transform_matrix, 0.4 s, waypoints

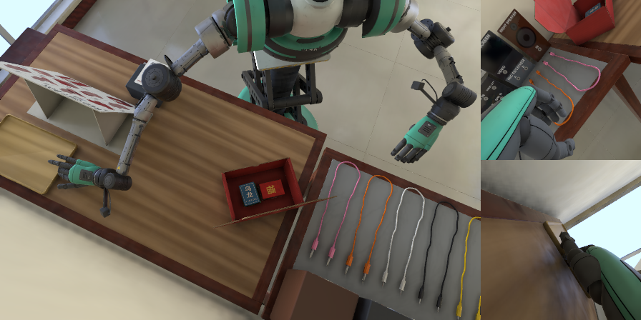R 335 -820 -14, -43 -33 -84, -19 -88 44, 0, tips 57 103 74, 21 112 122, 4 106 125, -17 144 97, -40 123 85. L 481 240 109, 12 -2 -99, -58 81 -9, 35, tips 15 -22 124, 21 -72 125, 4 -72 125, -12 -72 121, -27 -74 109. Base. Camera 720 -365 975, -32 9 -94, 19 98 3
right matrix: 0.883 -0.188 -0.429 0.335 -0.347 -0.878 -0.330 -0.820 -0.315 0.441 -0.841 -0.014; gripper: 0.000; thumb: 0.057 0.103 0.074; index: 0.021 0.112 0.122; middle: 0.004 0.106 0.125; ring: -0.017 0.144 0.097; little: -0.040 0.123 0.085
left matrix: -0.805 -0.581 0.121 0.481 -0.587 0.809 -0.020 0.240 -0.087 -0.087 -0.992 0.109; gripper: 0.035; thumb: 0.015 -0.022 0.124; index: 0.021 -0.072 0.125; middle: 0.004 -0.072 0.125; ring: -0.012 -0.072 0.121; little: -0.027 -0.074 0.109
base: 0.000 0.000 0.000

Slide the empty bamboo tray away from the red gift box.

right matrix: 0.886 -0.192 -0.422 0.330 -0.348 -0.877 -0.331 -0.827 -0.307 0.440 -0.844 -0.014; index: 0.023 0.114 0.120; little: -0.040 0.122 0.086
left matrix: -0.805 -0.581 0.121 0.480 -0.587 0.809 -0.019 0.240 -0.087 -0.087 -0.992 0.109; thumb: 0.016 -0.022 0.125; index: 0.022 -0.072 0.126; middle: 0.004 -0.071 0.125; ring: -0.012 -0.072 0.122
